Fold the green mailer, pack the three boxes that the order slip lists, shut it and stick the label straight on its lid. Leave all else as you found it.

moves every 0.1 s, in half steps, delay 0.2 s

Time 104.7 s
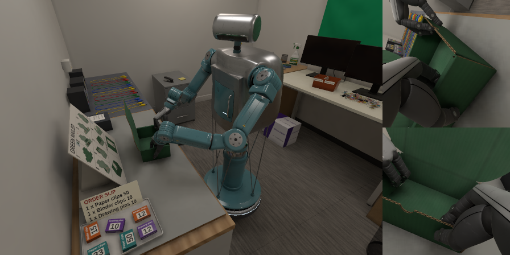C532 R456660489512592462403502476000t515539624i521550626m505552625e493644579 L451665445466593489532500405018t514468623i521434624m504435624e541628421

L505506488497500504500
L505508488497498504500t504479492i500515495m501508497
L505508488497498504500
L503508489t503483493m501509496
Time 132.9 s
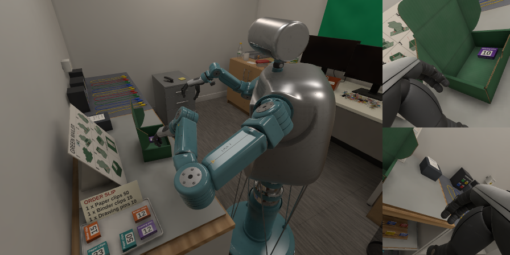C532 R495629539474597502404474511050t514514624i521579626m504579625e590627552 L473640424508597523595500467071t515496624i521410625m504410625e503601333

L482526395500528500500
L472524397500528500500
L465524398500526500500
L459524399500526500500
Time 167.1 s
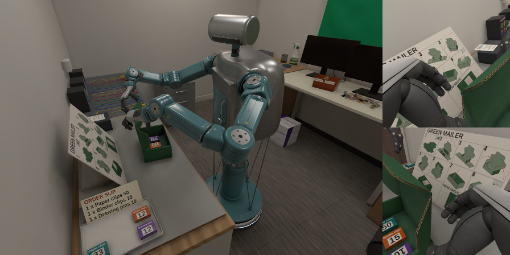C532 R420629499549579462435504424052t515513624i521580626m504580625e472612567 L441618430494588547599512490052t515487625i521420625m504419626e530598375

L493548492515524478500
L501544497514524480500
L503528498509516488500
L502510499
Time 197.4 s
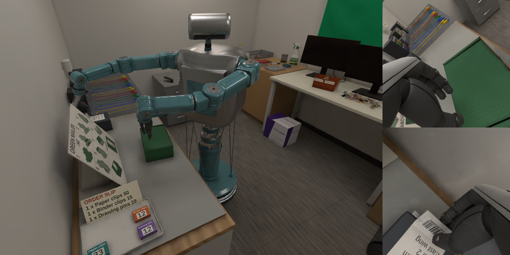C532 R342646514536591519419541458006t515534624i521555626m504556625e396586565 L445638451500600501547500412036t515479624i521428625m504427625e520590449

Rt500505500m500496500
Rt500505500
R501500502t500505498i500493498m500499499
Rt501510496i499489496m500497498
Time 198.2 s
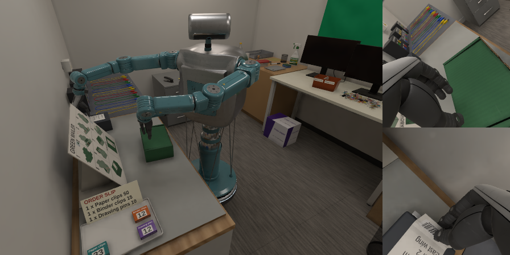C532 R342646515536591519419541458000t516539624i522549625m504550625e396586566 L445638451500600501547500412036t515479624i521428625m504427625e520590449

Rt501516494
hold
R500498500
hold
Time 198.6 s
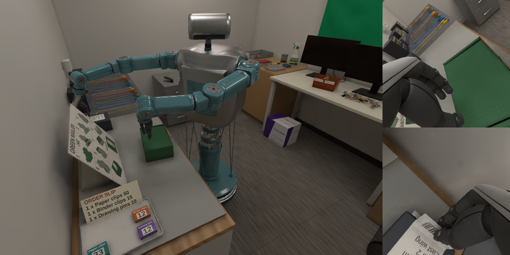C532 R342646515536591519419541458000t516539624i522549625m504550625e396586566 L445638451500600501547500412036t515479624i521428625m504427625e520590449

hold
hold
R504490503498500501500
R506478503
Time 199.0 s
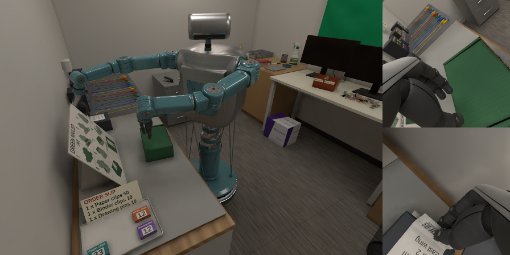C532 R342646515536591519419541458000t516539624i522549625m504550625e396585566 L445638451500600501547500412036t515479624i521428625m504427625e520590449

R507472505498500501500
R509472504499500503500
R512470505
R514464508498500501500
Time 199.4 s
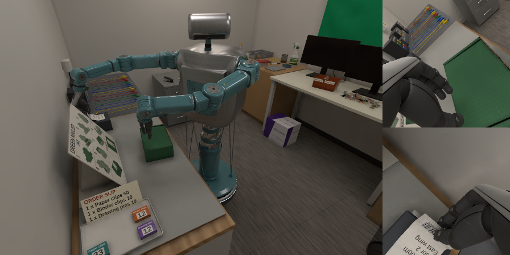C532 R343641515535592518418539458000t516539624i522549625m504550625e396584570 L445638451500600501547500412036t515479624i521428625m504427625e520590449

R518458508498500501500e501478530
R522456511499500503500
R526452513497500504500
R528450517
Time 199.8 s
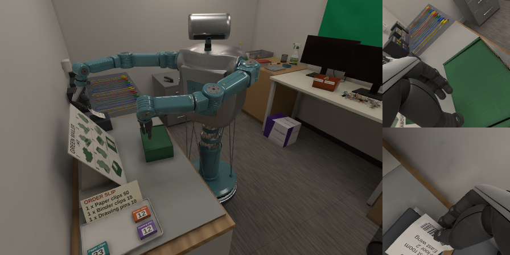C532 R347632517533593517417537458000t515539624i522549625m504550625e396580576 L445638451500600501547500412036t515479624i521428625m504427625e520590449

R530448517499500503500
R528452514499500503500
R518470508
hold
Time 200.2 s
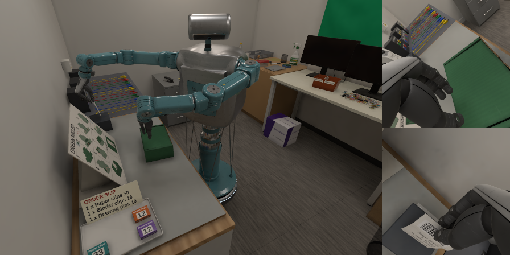C532 R353622520530594516416534457000t515539624i522549625m504550625e397577584 L445638451500600501547500412036t515479624i521428625m504427625e520590449

hold
hold
R511500496501484497500
R523500492504468495500
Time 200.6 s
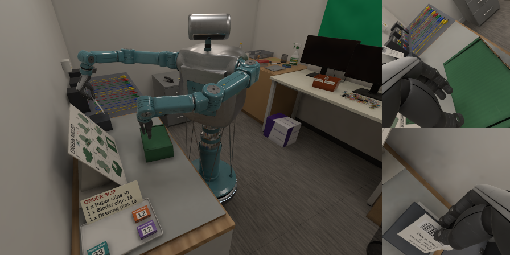C532 R354620521530594516416534457000t515539624i522549625m504550625e398577585 L445638451500600501547500412036t515479624i521428625m504427625e520590448

R528500489506462494500
R533500489506462494500
R534500488504462495500
R535500489504462495500
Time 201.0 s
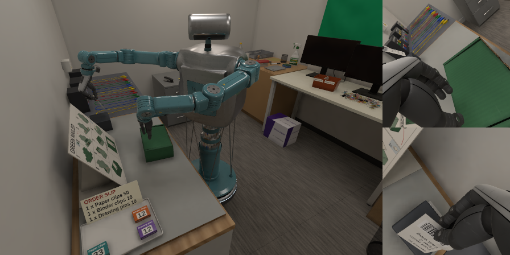C532 R359620519528592527431539439000t515539624i522549625m504550625e397577583 L445638451500600501547500412036t515479624i521428625m504427625e520590448

R537502488506462494500
R536502487507462496500
R540500485507462496500
R542500485507464496500
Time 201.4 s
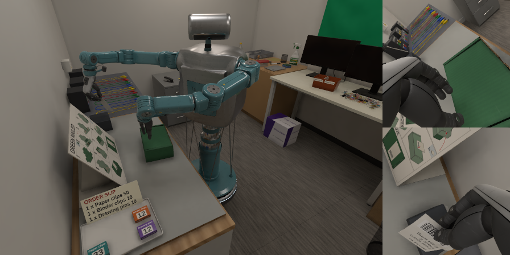C532 R367620517522590538452544424000t515539624i522549625m504550625e397578582 L445638451500600501547500412036t515479624i521428625m504427625e520590448

R542502485507464496500e498492485
R544502484508462498500
R546500483508462498500
R548504484508464498500
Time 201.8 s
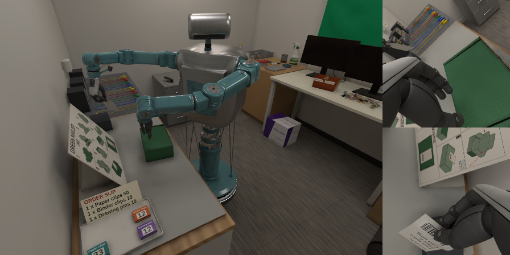C532 R376620514512587547475549416000t515539624i522549625m504550625e397576579 L445637451500600501547500412036t515479624i521428625m504427625e519590449

R549502481507462501500
R549502481507462501500
R551504481507462501500
R551504481507464501500t501517494m501495497
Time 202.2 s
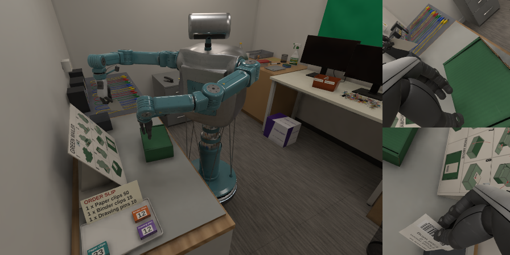C532 R385621510497584554499554416000t515539624i522549625m504550625e396577574 L445638451500600501547500412036t515479624i521428625m504427625e519590449

R551504481508464502500
R553506480506462503500
R554506479505462502500e500496468
R555506476505464502500e502492462
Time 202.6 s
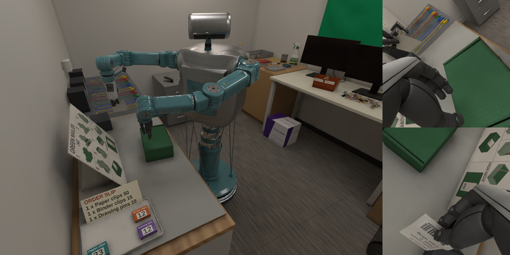C532 R396622506480581555521558422000t515539624i522549625m504550625e396577568 L445638451500600501547500412036t515479624i521428625m504427625e519590449

R555506476506464503500
R556508478506462503500
R556510478506462503500
R555510476506464506500
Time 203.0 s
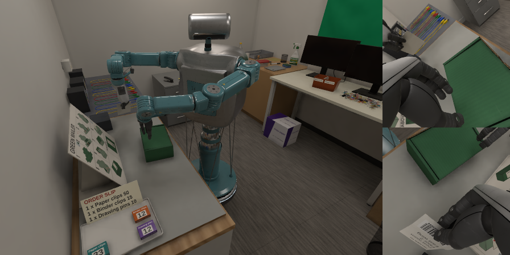C532 R407623501464578551540562433000t515539624i522549625m504550625e397576560 L445638451500600501547500412036t515479624i521428625m504427625e520590449

R554508474506464506500
R554508474505462504500
R554510474505462504500
R554510474504462507500
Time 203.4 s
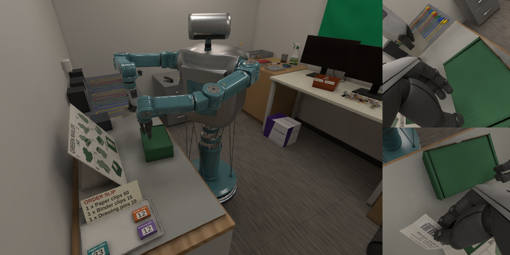C532 R418625495448574542554567449000t515539624i522549625m504550625e399576549 L445638451500600501547500412036t515479624i521428625m504427625e520590449

R554510474504462507500e518492451
R553510475501464506500
R551510476501464506500
R549510477501462506500
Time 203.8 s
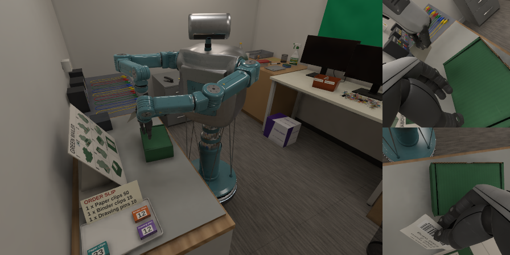C532 R429627489434570527562571467000t515539624i522549625m504550625e403575538 L445638451500600501547500412036t515479624i521428625m504427625e519590449

R548510475501462506500
R547510478501462506500
R546510479499462507500
R543510478499464507500
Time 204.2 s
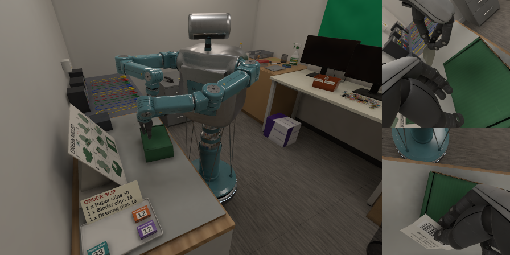C532 R439629483426566508565575486000t515539624i522549625m504550625e408576528 L445638451500600501547500412036t515479624i521428625m504427625e519590449

R539510480499464507500
R539508483499462507500t502517493
R537508484498462508500
R531508485497466506500
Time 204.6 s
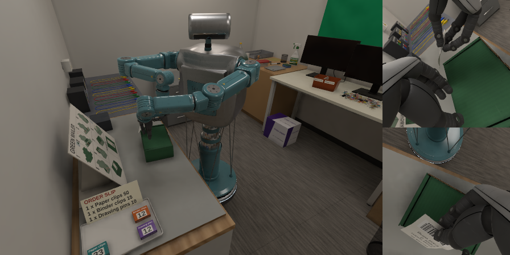C532 R448631478423562486562578504000t515539624i522549625m504550625e413577521 L445638451500600501547500412036t515479624i521428625m504427625e519590449

R517506490499478503500
R505502497
hold
hold
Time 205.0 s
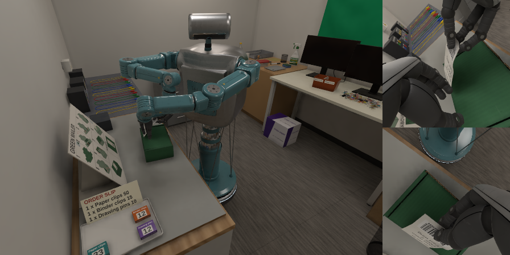C532 R452632475424560473558580513000t515539624i522549625m504550625e416577518 L445638451500600501547500412036t515479624i521428625m504427625e519590449

R499512498
R498526497499502498500 L497500504
R502530499500502496500 L490502524
R508524502502502495500 L484506546e497494499
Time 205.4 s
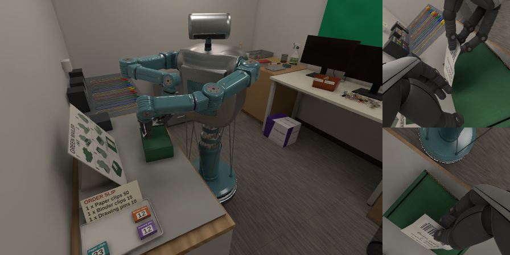C532 R452634475425560473559580513000t515539624i522549625m504550625e415578518 L445638451500600501547500412036t515479624i521428625m504427625e519590449

R514522504503500494500 L481508556e497488502
R516522505502500492500 L480508555e492494507
R514524504501500490500e500510500 L480508555500502500500
R509526504501500490500 L482512549
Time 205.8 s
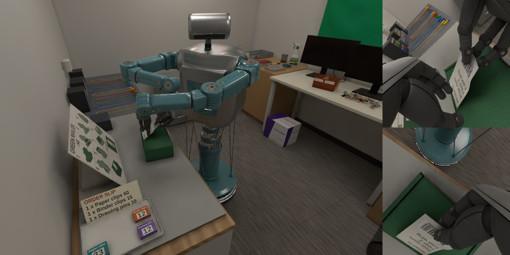C532 R455640476427564475563577513000t516539624i522549625m504550625e416582518 L441639462500600500547500412036t515479624i521428625m504427625e518589450

R506524503504500491500 L485516538
R506522503504500491500 L491524525
R504520500503500489500 L496532514
R503520501501500490500 L497534506
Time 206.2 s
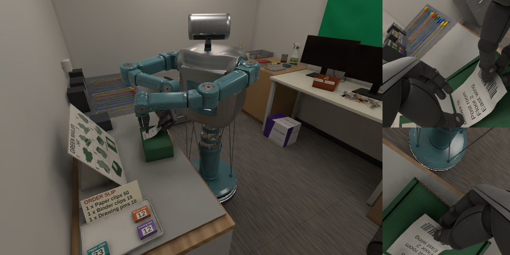C532 R457645477432569476568572515000t516539624i522549625m504550625e415585519 L438643470500600500546500411036t515479624i521428625m504427625e516591453

R501512502502500495500 L498528501
L500520500
L500516500
R500500500 L500516500
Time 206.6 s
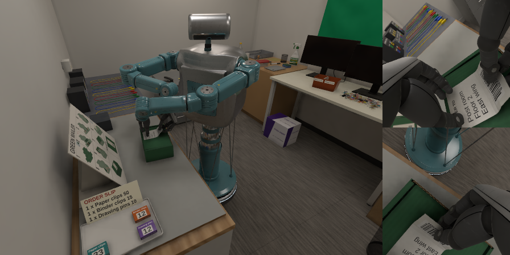C532 R457648477435573477571568516000t516539624i522549625m504550625e414587520 L438648471500600500546500411036t515479624i521428625m504427625e515594454

L500516500
L500518500
Lt500499500
L502516499i500499501m500500501
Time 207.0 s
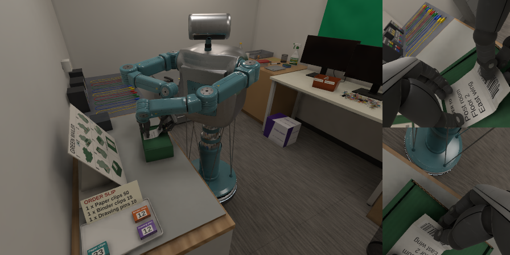C532 R457648477435572477571569516000t516539624i522549625m504550625e414587520 L437650471500600500546500411037t515480624i521429625m504428625e515595455

L510514501500500500500m500499501
L518510504t500494499i500502500m500500501
L525512504t501491499i500504499m500502500
L526512506t501494499i500503499
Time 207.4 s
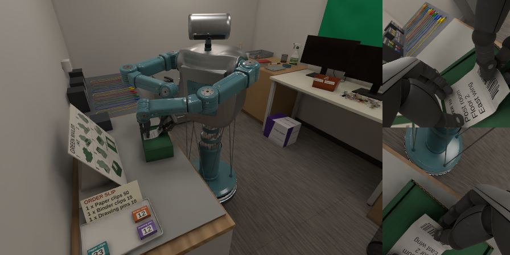C532 R457648477435573477571568516000t516539624i522549625m504550625e414587520 L439650471499600500546500411035t514478624i521429625m504428625e517596453

Rt503518493i497489495 L526510506t501498500i500501500
L526510506t501502501i500498501m500499501
L518510504
Ri501490496 Lt501504501
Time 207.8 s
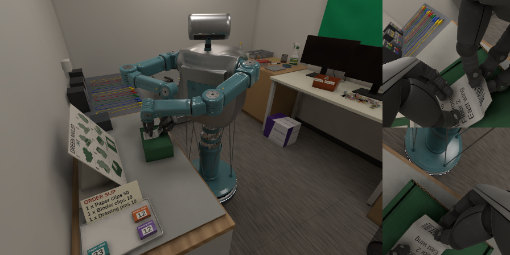C532 R457648477435573477571568516000t514539624i519549625m504551625e414587520 L443650473499600500546500411026t514472623i521432625m504430625e522597448

Li501497500m500498500
hold
Rt503513495i500492497m500495497 Lt501505501
Rt501504499i499497499m500498499 L504514500
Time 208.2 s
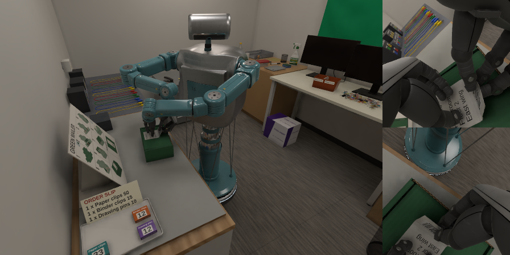C532 R457648477435573477571568516000t515540624i521550625m504551625e414587520 L444651473499600500546501411028t514473623i521430625m504429625e523597447

R498494501t500499500i499500500m500501500 L504516500
Rt500499500i499501500 L504520500e501502502
R497494499t500498500i500503501m500502500 L504522500i500498501
R499494498t500498500i500506501
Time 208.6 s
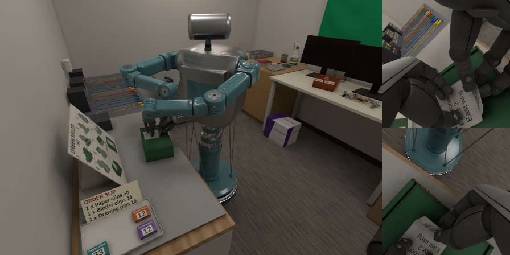C532 R457647477435573477571568516000t515538624i520551626m504553626e414587520 L444651473499600500546500411029t514473623i521430625m504429624e523596447

R500494500t500495500i500508500m500507500
R507496501t500493500i500510498m500510500
R514496504t500496500i500511498m501509499
R522496506i501509496m501506498
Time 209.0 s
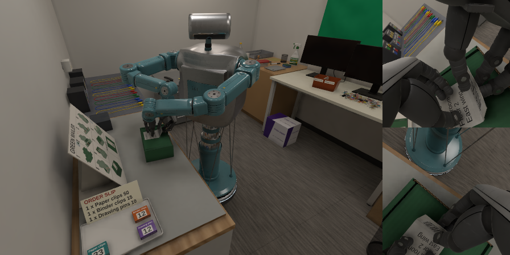C532 R457647477435573477571569516012t515533624i520560627m504561626e414586520 L444651473500600500546500411029t513474623i521431625m504429624e522596447

R530494508
R533494509i501502498m500499499
R532494507i500498501m499497498
R532494507i500495502m499496497
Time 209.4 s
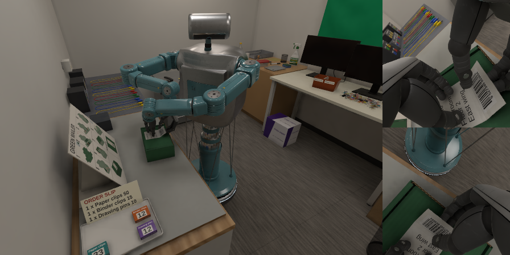C532 R460647478434572477570569515021t515531624i521568623m505568627e416586518 L444651474500600500546500411030t517475624i521431625m504429624e523596447

R533492509i500495502m499496497
R514498504i500496501m500498500
Rm500499501
hold
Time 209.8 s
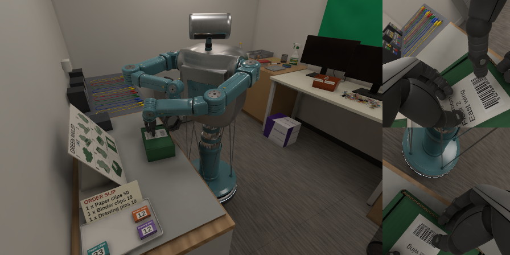C532 R465646479435572477571569516017t515531624i521563625m504563624e418586516 L444651473500600500546500411030t517475624i521431625m504429624e523596448

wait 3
R496502497
R494502497
hold
hold
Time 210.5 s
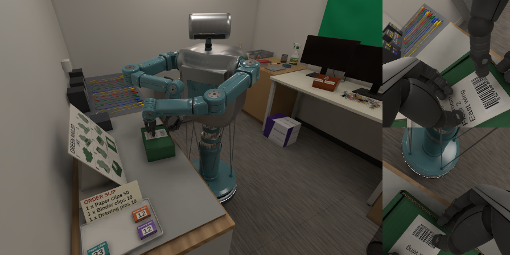C532 R465646479435573477571569516016t515531624i521562625m504563625e418586516 L444651473500600500546500411030t517475624i521431625m504429624e523596447

hold
R493488520500512500500 L502518495
R487476542500522500500t500497500i500503500m500503500 L502514495
R478474551500528500500t500493500i500507500m500507500 L501510497
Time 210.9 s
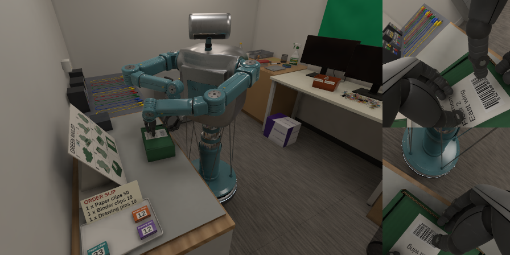C532 R464645481434573479572569513016t515531624i521562625m504563625e417586517 L444651473500600500546500411030t517475624i521430625m504429624e523596447

R475474549502532499500 L503506498
R469476547502536499500 L512506500
R467478548500538500500 L523506503
R466478549500540500500 L530506508
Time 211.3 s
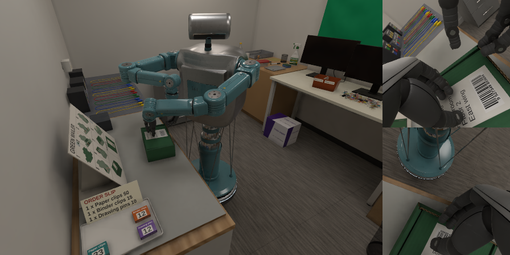C532 R459639492432573495573568497029t515525624i521569625m504569625e411584524 L445650473500600500546500411032t515476624i521429625m504428625e524596446

R466478546500540500500t500497500i500502500m500502500 L532506507500498500500
R463480544501538502500t500492500i500508500m500507500 L532506507
R460480543503538501500t500490500i500510500m500509500 L532506507
R456482541502538499500 L530506508499500498500
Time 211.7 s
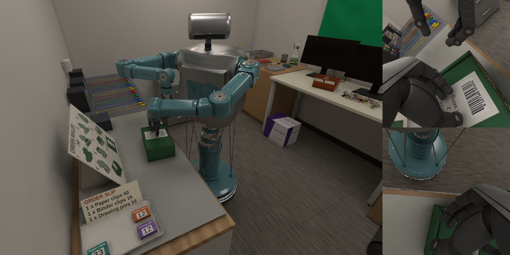C532 R452635503433573514569568476035t515522624i521572625m504572625e405581534 L451651475499600500547500412034t515477624i521428625m504428625e530597442

R453482538500538500500 L530504508
R451484539501538502500e475484569 L530504508
R450484537501538502500 L530506508502498499500
R450484537500538500500 L519508505t500501500i500499500
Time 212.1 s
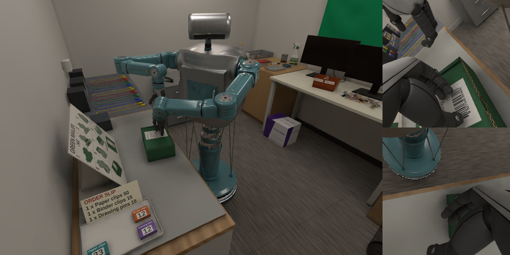C532 R442631512440573532560568458050t515514624i521579625m504579625e399579548 L457651477500600500547500412034t515477624i521428625m504428625e535597439

R450484537500538500500 L508512502
R448484538500538500500 L503518501t501502500
R451486535501536502500 L502520499t502502500
R470492519503522501500 L503522498i500498500m501499501
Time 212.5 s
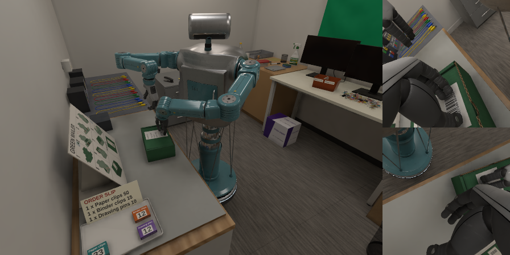C532 R432627521451573548545568442050t515514624i521579625m504579625e396578565 L459651478499600500548500412034t514478624i521429625m504428625e537597438

R489498504502508499500
R497500499500502500500 Lt503501501
L503520498499500498500t503504501i500494501m500495502
L504510500t503505501i500493501m500494502e501496497
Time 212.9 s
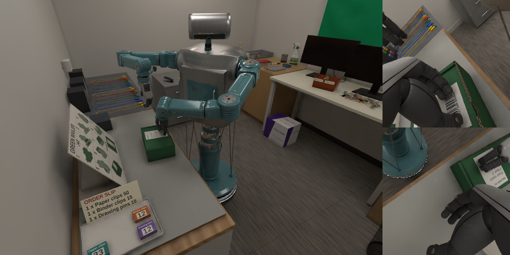C532 R428626524457573553539568438050t515514624i521579625m504579625e396577570 L459651478499600500548501412035t514478624i521429625m504429624e536598438

L503498498t503506501i500492501m500492502
L503478498t501509500i500489500m500488501
L504458491t499505500i500493500m500489501
L512452461t498502500i500499500m500497500
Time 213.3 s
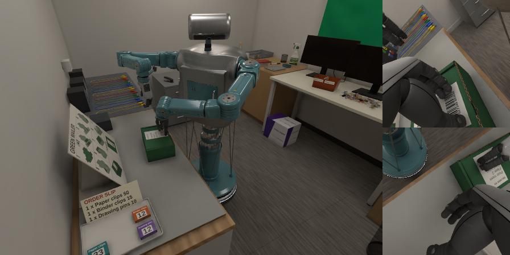C532 R428626524457573553539568438050t515514624i521579625m504579625e396578570 L459649477500600500548500412049t517485625i521420626m504421626e537596437

L521456426t498499500i500503500m500503499
L525462406
L527462405t500499500e530476483
L527462405e524474486
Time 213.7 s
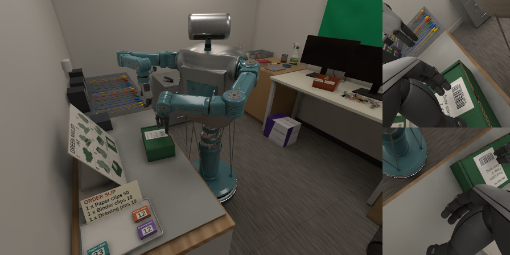C532 R428626524456573553539568438050t515514624i521579625m504579625e396578570 L463640464500600500548500412051t515486625i521420625m504420625e542592434

L527462405e519476489
L527464405e512478493
L523466411
L514478444
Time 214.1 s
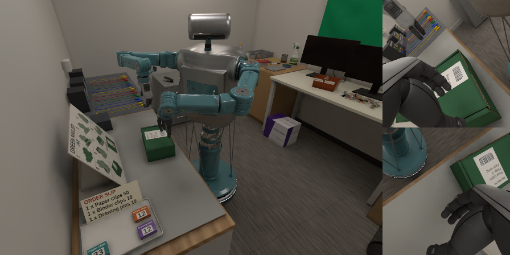C532 R428626524456573553539568438050t515514624i521579625m504579625e396577570 L469632444500600500548500412050t515486625i521421625m504420625e547586431

L505492481
hold
hold
hold
